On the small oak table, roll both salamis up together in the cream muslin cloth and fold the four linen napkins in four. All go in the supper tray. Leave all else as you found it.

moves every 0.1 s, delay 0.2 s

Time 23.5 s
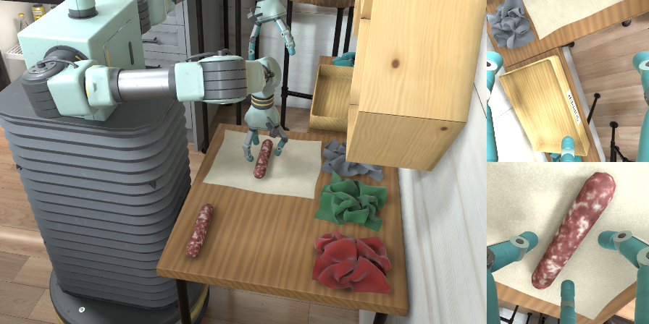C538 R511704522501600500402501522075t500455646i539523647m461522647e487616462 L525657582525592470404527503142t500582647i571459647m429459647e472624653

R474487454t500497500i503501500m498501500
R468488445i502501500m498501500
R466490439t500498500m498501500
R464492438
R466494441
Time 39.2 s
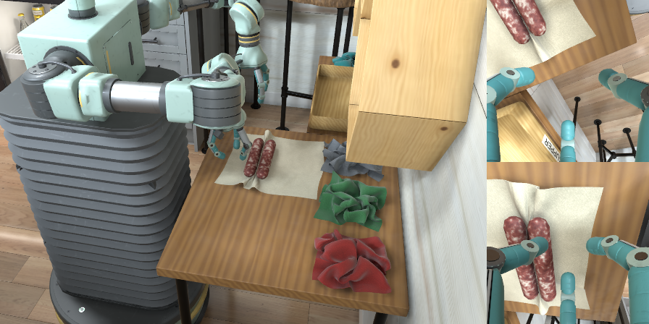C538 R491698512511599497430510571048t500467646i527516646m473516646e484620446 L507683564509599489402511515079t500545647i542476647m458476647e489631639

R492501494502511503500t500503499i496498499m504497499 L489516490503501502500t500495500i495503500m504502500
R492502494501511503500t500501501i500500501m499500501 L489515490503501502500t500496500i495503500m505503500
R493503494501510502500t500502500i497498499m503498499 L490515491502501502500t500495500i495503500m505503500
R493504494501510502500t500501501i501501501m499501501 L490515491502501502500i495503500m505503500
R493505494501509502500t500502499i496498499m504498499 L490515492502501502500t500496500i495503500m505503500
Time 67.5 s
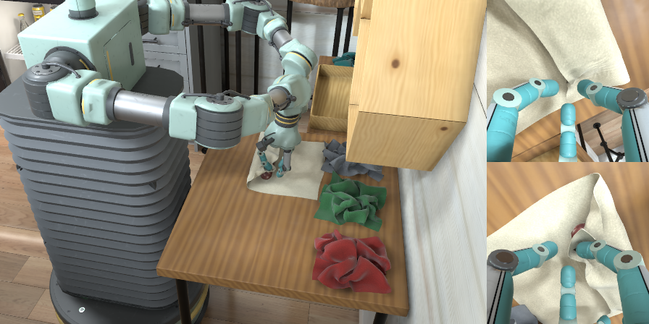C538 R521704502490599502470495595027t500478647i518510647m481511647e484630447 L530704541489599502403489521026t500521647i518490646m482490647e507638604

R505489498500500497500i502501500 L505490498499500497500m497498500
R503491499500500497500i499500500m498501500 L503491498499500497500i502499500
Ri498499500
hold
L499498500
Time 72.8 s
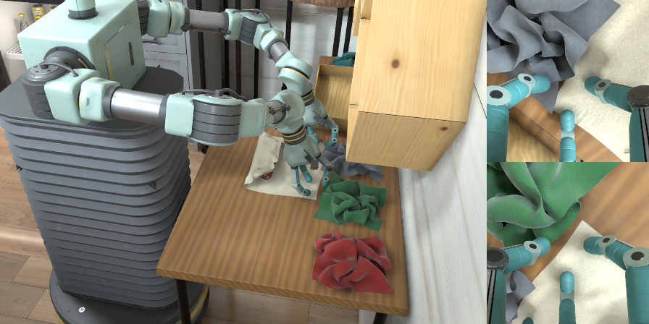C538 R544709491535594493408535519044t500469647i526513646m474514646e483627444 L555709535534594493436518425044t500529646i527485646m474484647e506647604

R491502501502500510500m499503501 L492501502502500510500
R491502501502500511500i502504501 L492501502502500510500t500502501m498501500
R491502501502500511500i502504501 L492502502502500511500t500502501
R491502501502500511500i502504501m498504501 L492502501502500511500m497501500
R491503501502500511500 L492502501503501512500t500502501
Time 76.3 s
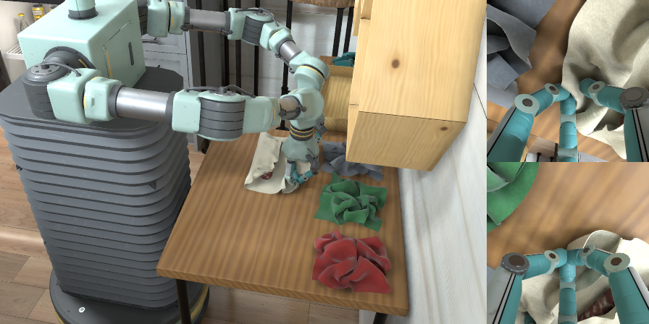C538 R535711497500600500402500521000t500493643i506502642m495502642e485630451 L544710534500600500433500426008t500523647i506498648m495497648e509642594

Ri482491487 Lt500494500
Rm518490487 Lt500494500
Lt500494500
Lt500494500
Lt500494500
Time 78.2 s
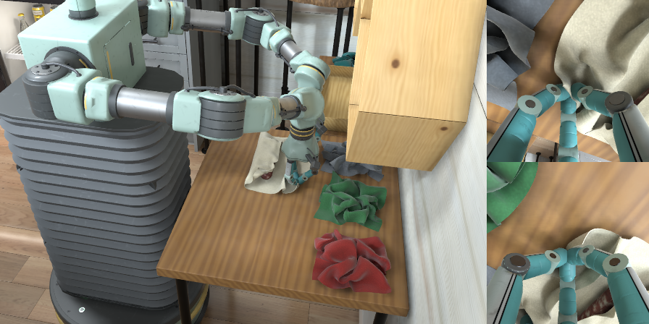C538 R535711497500600500402500521000t500493644i506502643m495502642e485629451 L544710534499600500433500426000t500512648i505498648m495498649e509642594

R498490500 L497490500
R498489500 L497490500
R497489500t500499503i501502504m498502505 L497491500
hold
R498496499t500501502i500501503m499501503
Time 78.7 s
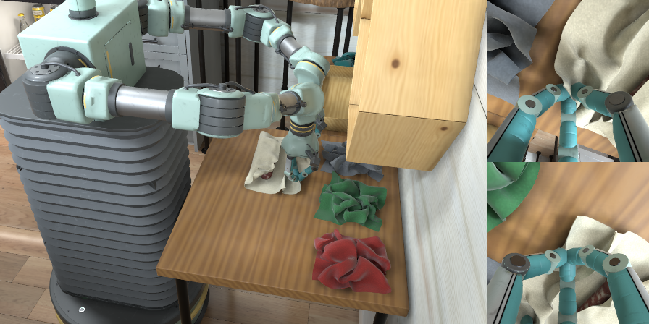C538 R534708497500600500402500521000t500493644i506502643m495502642e485627451 L543707534500600500433500426000t500512648i505498648m495498649e509640595

Rt500505500i496499501m503498501
Rt500506500i495497500m505497500
R498498500t500498499i502501499m498501499 L499497500
R498496500 L499493500498500500500
R499493499t500497498 L499489501497500500500
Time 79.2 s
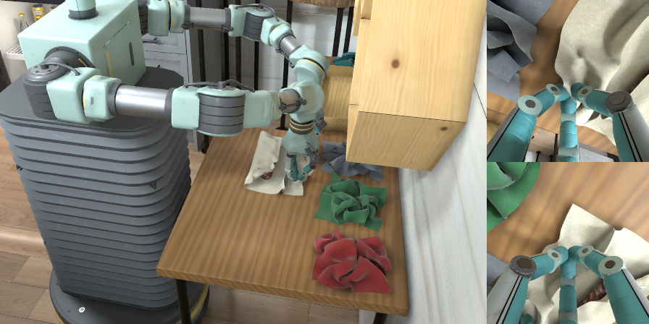C538 R534706497500600500402500521000t500492648i507504648m493504648e485626450 L543706534499600500433500426000t500512648i505498648m495498649e509639595

R500492498t500496500i503502500m496502500 L499486502496500500500
R500492498t500494500i505503500m495503500 L499486502496500501500
R500493498 L499486501496500501500
R500494499t500495500i505503500m495503500 L499487501497500501500
R500495499 L499488501497500500500
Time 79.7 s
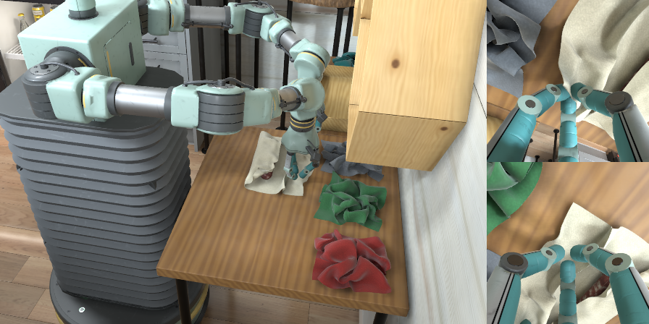C538 R534705497500600500402500521009t500487647i510506647m489506646e485625450 L543702534499600496433497426000t500512648i505498648m495498649e509638598

R500496499t500495500i505503500m495503500 L499489501497500500500
R500496499 L499491501
R501497499t500495500i505503500m495503500 L499492501498500501500
R501497499 L499493500
R501498498t500495500i505503500m495503500 L499494500499500500500
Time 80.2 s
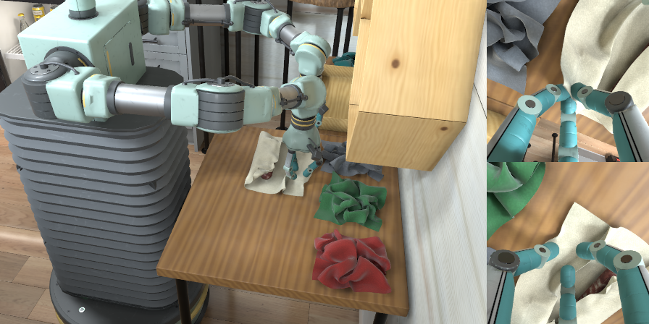C538 R535703497500600500402500521024t500480647i517510646m483510646e485624450 L543698535498600491433493426000t500512648i505498648m495498649e508637600

L499495500499500500500
R501498498t500495500i505503500m495503500
R501498499t500496500
R501498499t500495500i505503500m496503500
R501499499t500496500i503502500
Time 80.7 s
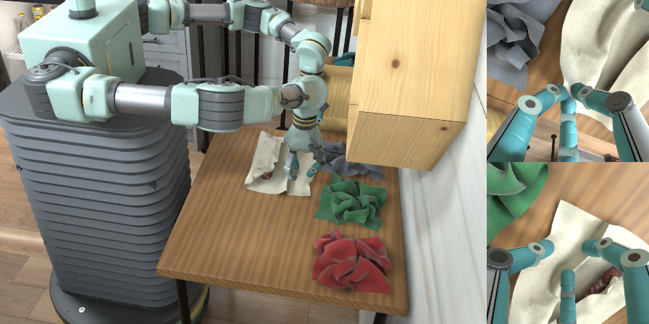C538 R536703496500600500402500521038t500473647i523513646m477513646e485624450 L543696535498599490433491426000t500512648i505498648m495498649e508636601

R501499499t500495500i505503500m495503500
R502499499t500496500i503502500
hold
hold
hold
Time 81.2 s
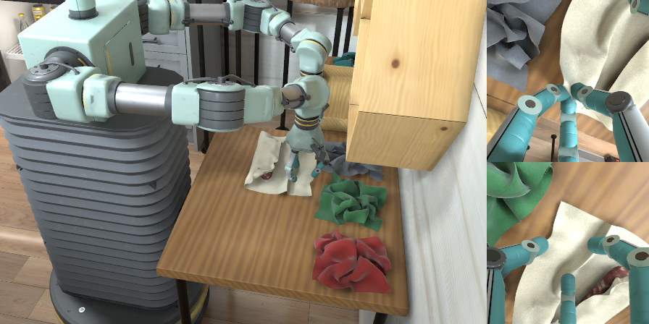C538 R537703496500600500402500521050t500467647i528516646m472517646e485624451 L543696535498599490433491426000t500512648i505498648m495498649e508636601

R502499500
R505499500
R508500501
R508501501500499500500
R506504500
R503506500
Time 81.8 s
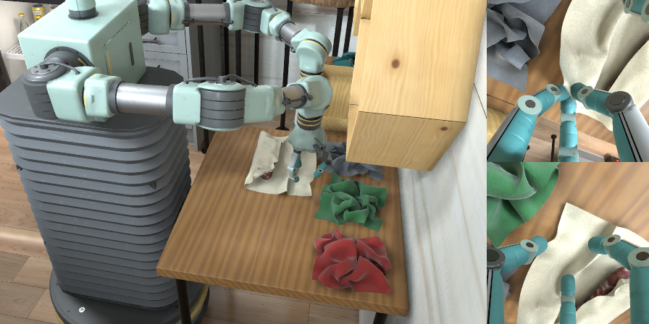C538 R539703496500600500402500521052t500466647i529517646m470517646e486625453 L543696535498599490433491426000t500512648i505498648m495498649e508636601

R500508500
R499509499
R499509499
R499509499
R499509499
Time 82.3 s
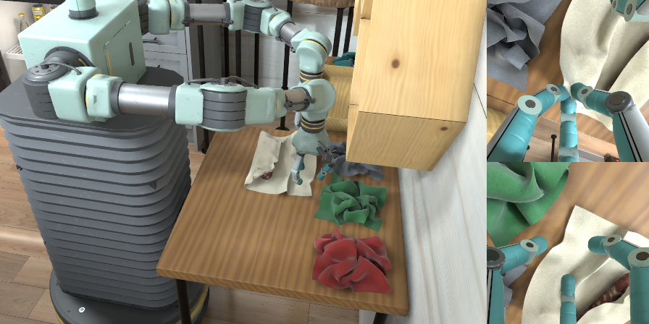C538 R541706497500600500402500521052t500466647i529517646m470517646e486627455 L543696535498599490433491426000t500512648i505498648m495498649e508636601

R498508499t500503500i498499500m503498500
R498506499t500505499i494496499m506496499
R497502500t500503500i498499500m502499500
R497500500t500503499i497498499m502498499
Rt500509498i490494497m510494497
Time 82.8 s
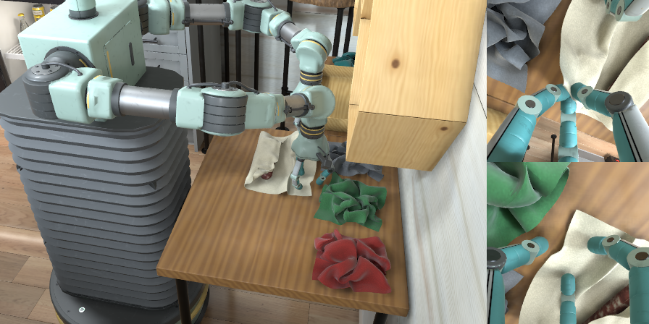C538 R541710496500600500402500521048t500468646i528516646m472516646e486630456 L543696535497599490433491426000t500512648i505498648m495498649e508636601

R497499500t500504501i497498501m503498501
R497499500t500503501i498499501
R496499500t500499501m498501502
Rt500505498i494497498m506497498
R497498500t500503500i498499500m503499500
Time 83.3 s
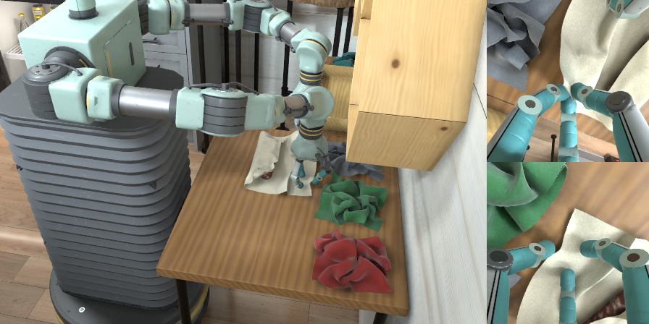C538 R540710497500600500402500521035t500475646i522512646m478512646e486630456 L543696535498599490433491426000t500512648i505498648m495498649e508636601

R497498500t500504500i497498500m504498500
R497498501t500502501i498499501m502499501
Rt500504501m503498501
R497498500t500504500i497498500m504498500
R497499500t500505500i496498500m504497500
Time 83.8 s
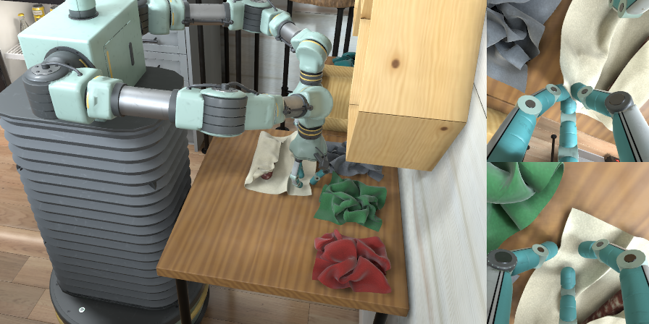C538 R540710497500600500402500521027t500479646i519511646m481511646e486630455 L543696535497599490433491426000t500512648i505498648m495498649e508636601

R496499500t500505500i496498500m505497500
Rt500505500i496498500
Rt500505500i496498500m505497500
R497498500t500505500i496498500m505497500
R497498500t500505500i496498500m505497500
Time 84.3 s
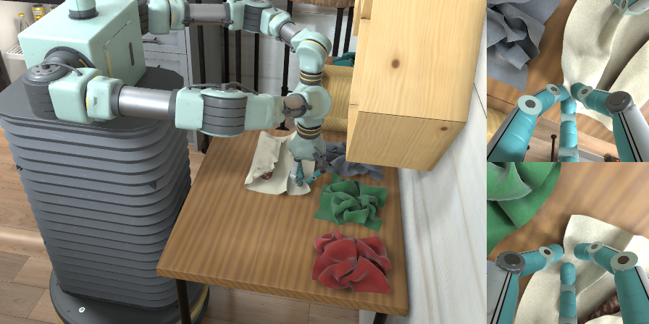C538 R539710497500600500402500521015t500486647i514508646m487508647e486630455 L543696535497599490433491426000t500512648i505498648m495498649e508636601

R497498500t500505500i496497500m505497500
Rt500505500i496497500m505497500
R498499500t500505500i496497500m505497499
Rt500506500i496497500m506496499
Rt500507499i495497499m507496498
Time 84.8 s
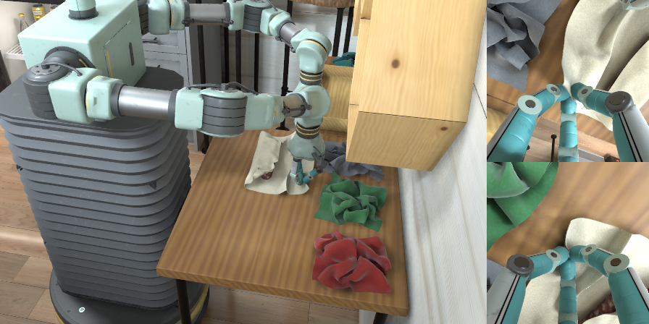C538 R538710497500600500402500521002t500492647i509505647m493504648e486630454 L543696535497599490433491426000t500512648i505498648m495498649e508636601

Ri494496499m506496499
R498499499i493496498
Rm505496497
Rt500515492i485491490m516490489
Rt500523486i476486481m526485480
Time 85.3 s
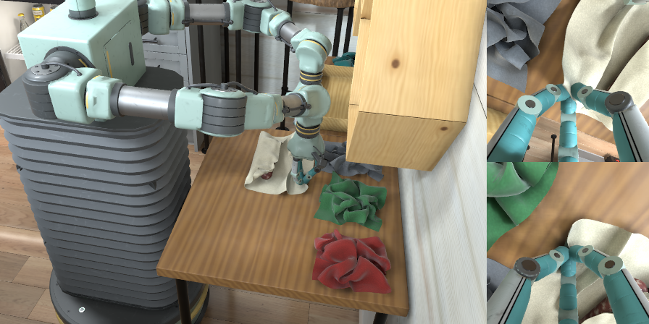C538 R538710498500600500402500521000t500494649i508504649m494504649e486629454 L543696535498599490433491426000t500512648i505498648m495498649e508636601

R498499499t500528482i470483474m531482473
R498498499i471483476
R498496499500501500500
R498495500t500526483
R498494500
R498493500
R498493499
R498492499
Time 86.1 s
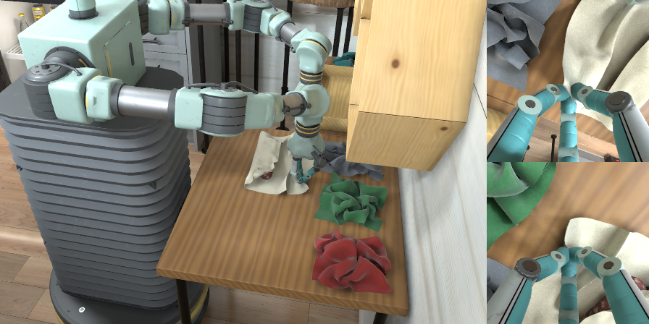C538 R538709498500600500402500521000t500496648i505504648m495504649e486629454 L543696535497599490433491426000t500512648i505498648m495498649e508636601

R497491500
R496489500
R495488500
R495487500
R495486500
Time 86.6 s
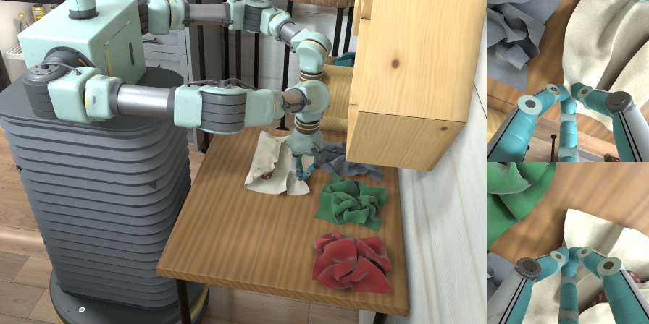C538 R538706498500600500402500521000t500496648i505504648m495504649e486627453 L543696535497599490433491426000t500512648i505498648m495498649e508636601

R495485500
R495484500
R495487500
R496491500
Rt500500498i498498499m501498498
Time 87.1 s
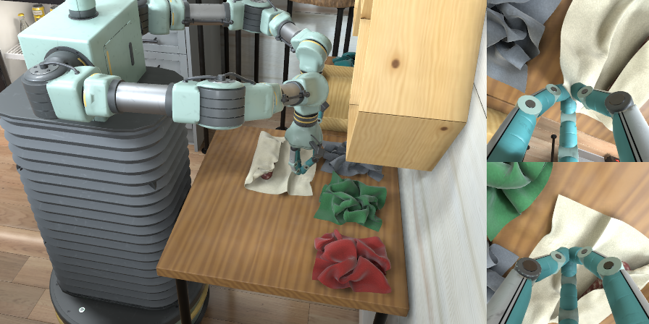C538 R536702498500600500402500521000t500496648i505504648m495504649e485623452 L543696535497599490433491426000t500512648i505498648m495498649e508636601

Rt500499498i499499499m501499498
Rm501499498
Rt500503497i496498497m504498497
Rt500506497i493497496m507497496
hold
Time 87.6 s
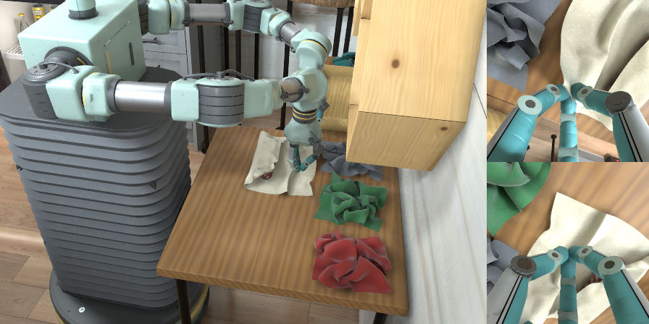C538 R536699498500600500402500521000t500492648i507504648m493504648e485622451 L543696535497599490433491426000t500512648i505498648m495498649e508636601

R499496498t500503498i496498497m504498497 L497495500
R499493496t500499499i500500498m500500498 L496492500499500500500
R499490494t500493499i505503499m495503499 L495489501
R499490494t500496500i503502500m497502500 L495489501
R499490494500500499500t500492500i506504500m494504500 L495489501499500500500
R500491494t500495500 L495490501
R500491494t500494500i506503500m494503500 L494490501499500500500
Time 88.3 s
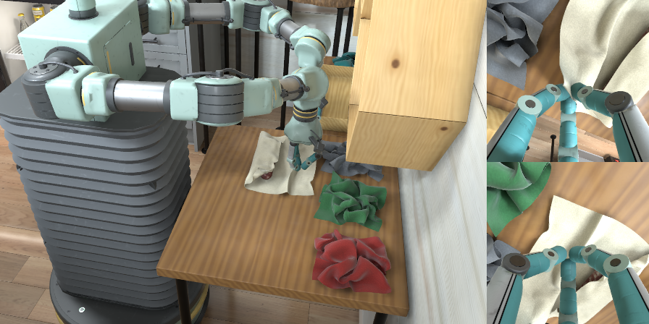C538 R536697497500600500402500521006t500489646i509506646m491506647e485620450 L542694535497599489433490426000t500512648i505498648m495498649e508635602

R500492495i504502500 L493490501499500500500
R499493495t500496500i505502500m495502500 L493491501
R499494496t500496500 L493491501499500500500
R499495496t500495500i504502500m496502500 L493491501499500500500
R500496497i504502500m496502500 L493491501
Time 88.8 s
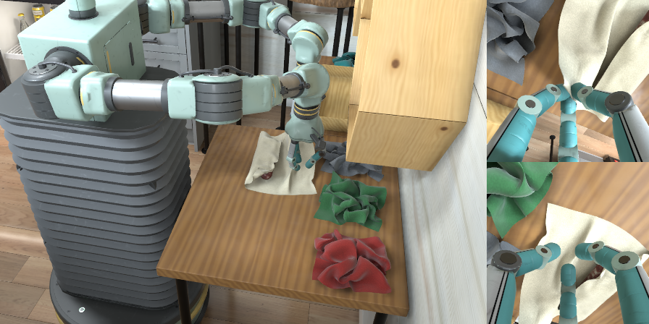C538 R536694495500600500402500521021t500482646i516509646m484509647e484618449 L540690536497599488433489427000t500512648i505498648m495498649e507633604

R500496497t500496500i504503500m496502500 L493491501499500500500
R500497497t500497500i504502500m496502500 L492492501
R499497497t500495500i504502500m496502500 L492492501499500500500
R499498497i504502500m496502500 L491492501
R499497497t500495500i504502500m496502500 L492492501499500500500
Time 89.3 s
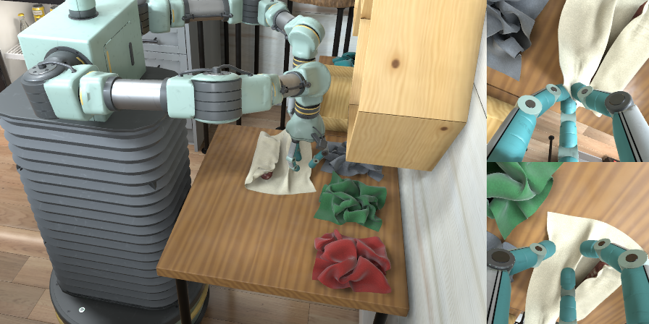C538 R536693494500600500402500521033t500475646i521512646m479512647e484617448 L538687536497599486433488427000t500512648i505498648m495498649e507632607

Ri504502500m496502500 L491492501
R499498497t500495500i504503500m496503500 L491492501499500501500
R499498498m496502500 L490493501499500501500
Rt500495500i504503500m496503500 L490493502
R500498498i504502500m496502500 L490494502499500500500
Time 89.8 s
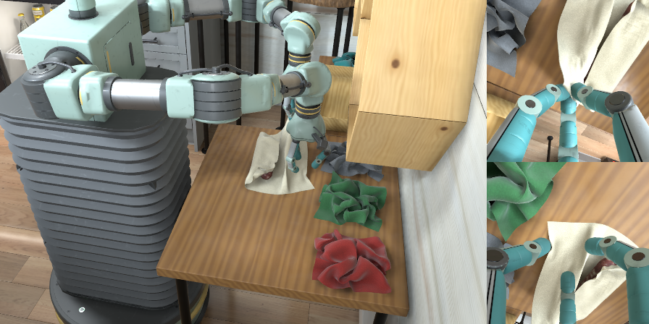C538 R537692493500600500402500521044t500470646i526515646m474515647e484617448 L535685537497599485433487427000t500512648i505498648m495498649e506631609

Rt500495500i505502500m496502500 L490493502499500500500
Rt500497500 L490494501
Ri502501500m498501500 L492495500499500500500
hold
hold
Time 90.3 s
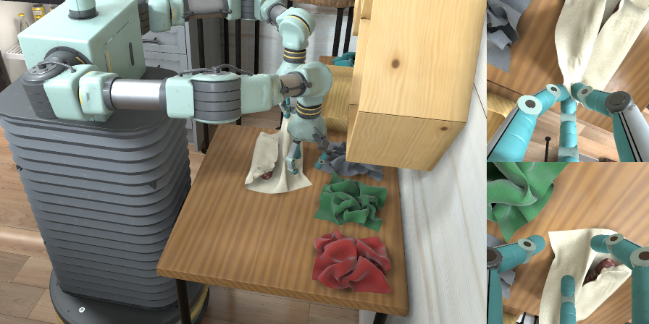C538 R537692492500600500402500521058t500463647i532518647m468518647e484617448 L531683538497599484433486427000t500512648i505498648m495498649e505631612

hold
R499504503500502500500 L499499500499500500500
R500509506500504500500 L499499501497500501500
R500514508500506500500 L499499501496500501500
R501515509500507500500 L499498501496500501500
